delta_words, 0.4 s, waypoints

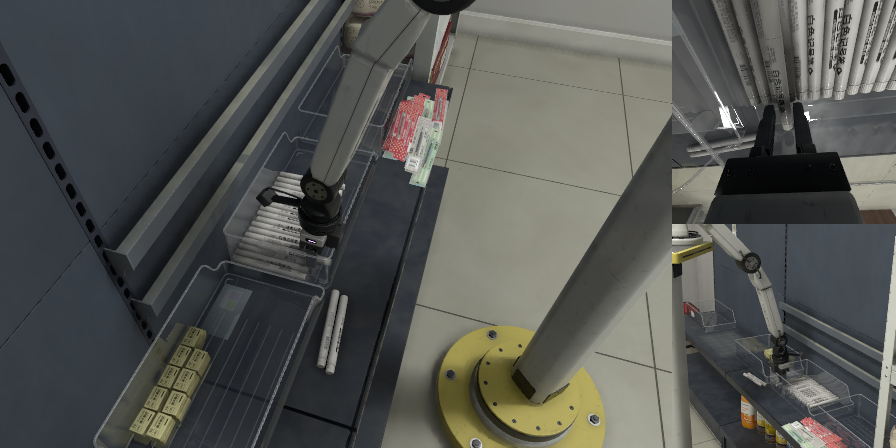R -30 685 532, -10 99 4, 31 0 95, 20. Camera 719, 1 75 66, 100 -1 0

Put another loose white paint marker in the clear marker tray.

R up 49 near 3 tipnear 1 cw 10 tipleft 1
